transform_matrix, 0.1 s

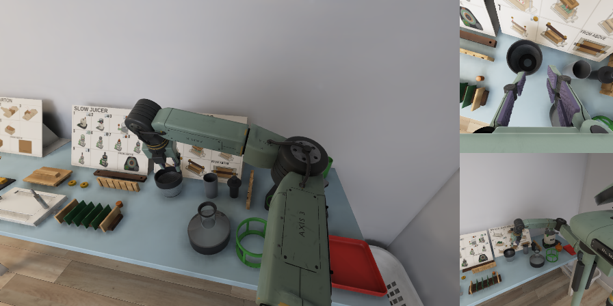R 605 456 193, 36 22 -90, 52 -85 0, 40. Base. Camera 235 39 605, 73 36 -58, 45 -90 0
matrix: 0.771 0.523 0.364 0.605 0.473 -0.853 0.222 0.456 0.426 0.001 -0.905 0.193; gripper: 0.040
base: 0.000 0.000 0.000

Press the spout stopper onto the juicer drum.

matrix: 0.767 0.535 0.354 0.576 0.485 -0.845 0.225 0.502 0.419 -0.001 -0.908 0.184
